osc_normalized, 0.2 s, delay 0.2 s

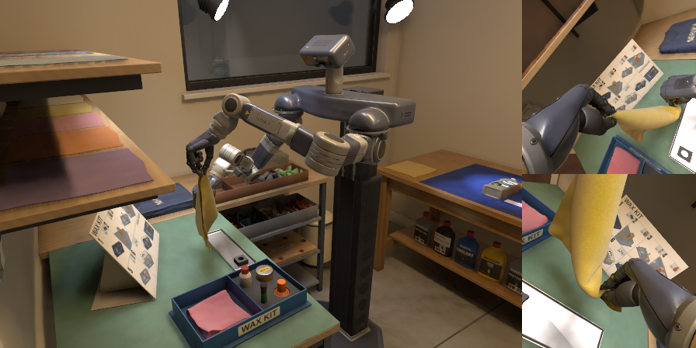R 494 -171 966, 10 1 -99, 99 6 10, 0, tips 14 39 125, 25 50 125, 2 50 126, -10 43 56, -22 42 51. L 552 -23 1189, 4 -3 -100, -80 59 -5, 0, tips 15 -39 125, 24 -49 125, 6 -49 125, -10 -43 56, -22 -42 51. Base. Camera 955 988 1576, -49 -80 -35, -85 53 -3

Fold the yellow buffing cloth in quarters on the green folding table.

[0.006, 0.039, -0.042, 0.000, 0.000, 0.000, 0.15, -0.005, -0.136, 0.004, -0.011, 0.091, -0.016, 0.008, 0.104, -0.001, 0.001, -0.007, 0.039, 0.003, -0.007, 0.027, 0.000, 0.000, 0.000, 0.000, 0.000, 0.000, 1.00, 0.000, 0.000, 0.000, 0.000, 0.000, 0.000, 0.000, 0.000, 0.000, 0.000, 0.000, 0.000, 0.000, 0.000, 0.000, 0.000, 0.000, 0.000]
